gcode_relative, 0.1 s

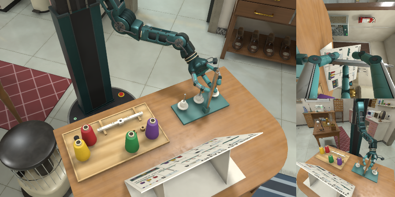R 657 225 165, 98 -19 -9, -1 -49 87, 40, tips 0 -28 152, 25 14 152, -24 14 153. Camera 1064 -415 950, -50 38 -77, 59 81 1

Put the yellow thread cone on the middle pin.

G91 G1 X-11.2 Y0.7 Z3.9 A0.0 B0.0 C0.0 S42.5
M100 (thumb) 0.0 -3.2 0.3
M100 (index) 2.3 1.3 0.1
M100 (middle) -4.0 1.0 0.0
